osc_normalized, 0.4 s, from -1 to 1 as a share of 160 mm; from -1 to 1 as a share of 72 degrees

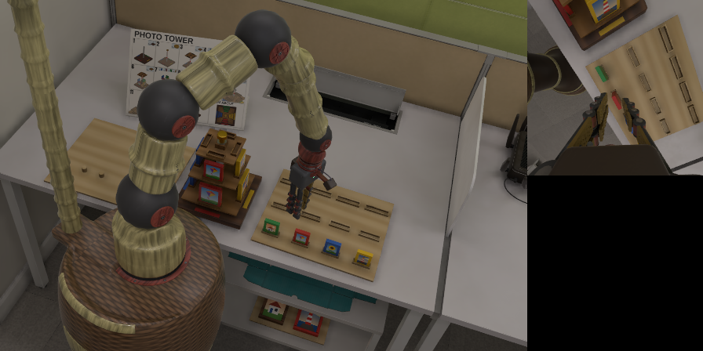R 482 -149 154, -1 1 -100, 98 -18 -1, 30. Base. Camera -556 -586 1454, 60 33 -73, 56 -82 9

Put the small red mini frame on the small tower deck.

[-0.005, -0.162, -0.212, 0.004, -0.005, 0.280, 0.55, 0.000, 0.000, 0.000]
